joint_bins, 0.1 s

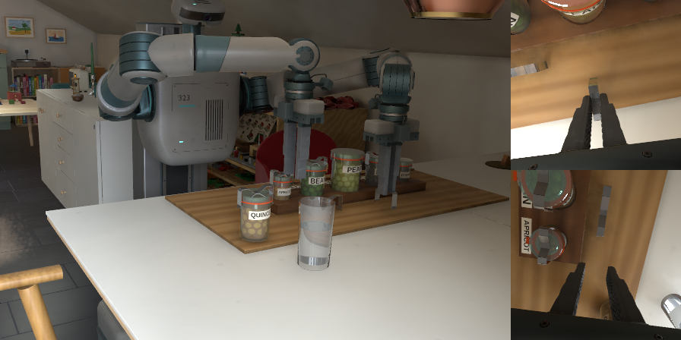R joints 110 13 -97 79 -71 91 -25, 642 -7 872, 0 0 -100, 100 1 0, 34. L joints 109 30 -107 76 107 -87 41, 711 214 822, 1 0 -100, 5 100 0, 13. Torso joints 461. Base. Camera 1633 -708 1171, -83 50 -24, 51 86 3

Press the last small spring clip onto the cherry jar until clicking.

127 123 128 124 127 127 129 69 133 138 129 138 129 124 103 0 128 128 128 128
